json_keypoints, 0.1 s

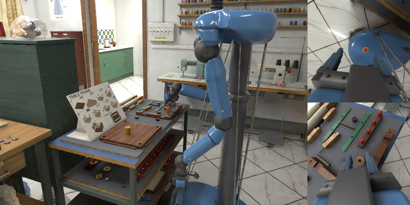R 305 -375 877, 30 -64 -71, -90 -43 0, 42. L 176 216 513, 0 0 -100, 0 -100 0, 94. Base. Camera 154 1357 1436, 14 -94 -30, -99 -15 0
{"right": {"points": [268.8, -297.9, 961.6, 333.2, -361.2, 876.8, 277.4, -387.8, 876.8]}, "left": {"points": [175.1, 216.3, 632.8, 175.4, 159.1, 512.9, 175.7, 273.1, 512.7]}, "base": [0.0, 0.0, 0.000]}

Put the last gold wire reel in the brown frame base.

{"right": {"points": [268.8, -297.9, 953.4, 333.2, -361.2, 868.6, 277.4, -387.8, 868.6]}, "left": {"points": [175.2, 216.3, 632.8, 175.5, 159.0, 512.9, 175.7, 273.0, 512.7]}}
